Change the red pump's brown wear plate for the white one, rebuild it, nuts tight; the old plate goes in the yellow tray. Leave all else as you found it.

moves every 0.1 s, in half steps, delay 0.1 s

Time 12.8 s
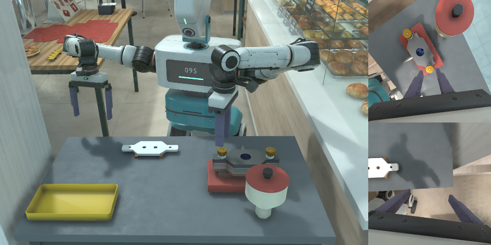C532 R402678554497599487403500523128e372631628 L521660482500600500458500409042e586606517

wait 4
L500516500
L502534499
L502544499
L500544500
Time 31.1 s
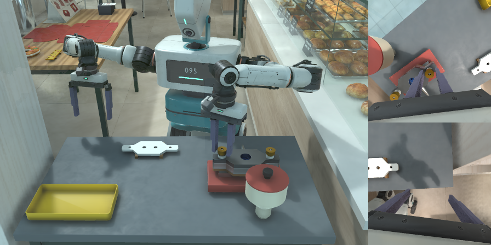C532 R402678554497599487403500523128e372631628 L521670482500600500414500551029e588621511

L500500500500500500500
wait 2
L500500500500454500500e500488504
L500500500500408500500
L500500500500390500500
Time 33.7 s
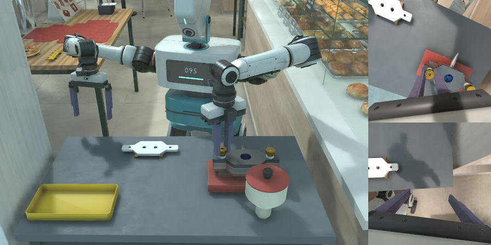C532 R402678554497599487403500523128e372631628 L521670482500600500575500566027e586602520

L502500499499404498500
L502500499501482497500e495492504
L502500499500564500500
L500500500500604500500
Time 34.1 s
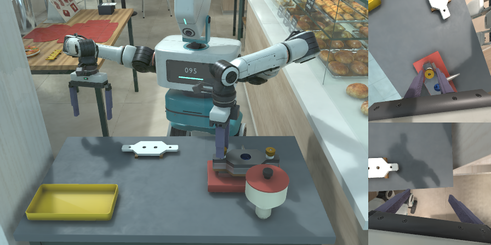C532 R402678554497599487403500523128e372631628 L521670482500600500547500588042e586601520

L500500500500612500500
L500500500500612500500
L500500500500610500500e505516491
L500500500500610500500
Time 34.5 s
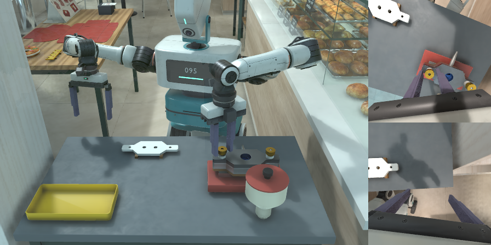C532 R402678554497599487403500523128e372631628 L522670482500600500597500525042e587605518

L500500500500612500500
L500500500500612500500
L500500500500612500500e501516493
L500500500500612500500
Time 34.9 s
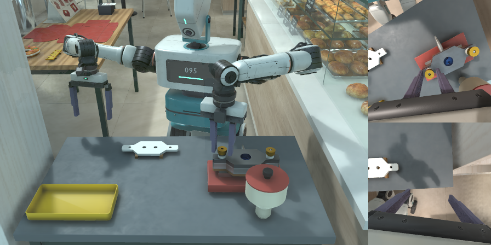C532 R402678554497599487403500523128e372631628 L522670482500600500589500454042e588609516

L500500500500610500500
L500500500500610500500
L500500500502612499500e500512494
L498500501502612499500
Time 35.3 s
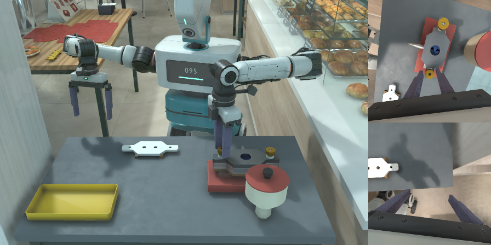C532 R402678554497599487403500523128e372631628 L522670482500600500526500403042e588613514

L498500501500610500500
L500502500500610500500
L502500499500612500500e500512496
L502500499500612500500
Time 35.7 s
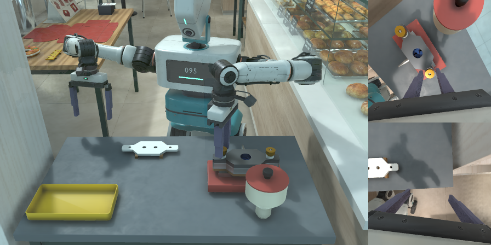C532 R402678554497599487403500523128e372631628 L521670482500600500445500416042e588616513

L500500500500612500500
L500500500502612499500e498510494
L500500500502610499474
L498500501500610500500
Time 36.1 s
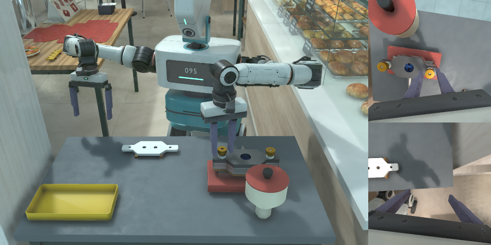C532 R402678554497599487403500523128e372631628 L522670482500600500400500495042e588619512

L500502500500604500500
L502500499500566500500
hold
hold
